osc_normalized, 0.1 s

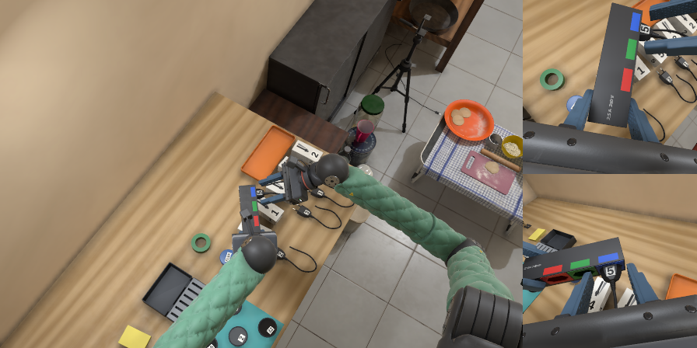R 613 -467 178, 73 40 -56, 50 -86 3, 49. L 592 -340 167, 27 -47 -84, -87 -50 0, 48. Camera 428 88 1411, 16 -43 -89, -91 -42 5

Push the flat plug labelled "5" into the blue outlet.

[-0.054, -0.018, 0.058, 0.000, 0.000, 0.000, 0.10, 0.026, -0.012, -0.012, 0.002, 0.001, 0.039, 0.31]
